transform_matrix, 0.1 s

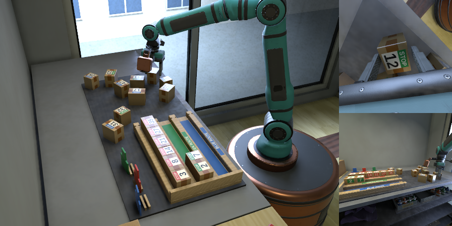R 683 -217 60, 0 0 -100, -94 33 0, 66. Camera 677 1324 852, -4 -83 -56, -100 5 0
matrix: -0.331 -0.944 0.002 0.683 -0.944 0.331 -0.001 -0.217 0.000 -0.002 -1.000 0.060; gripper: 0.066

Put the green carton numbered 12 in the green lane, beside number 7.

matrix: -0.331 -0.944 -0.006 0.683 -0.944 0.331 -0.001 -0.216 0.003 0.006 -1.000 0.059; gripper: 0.047
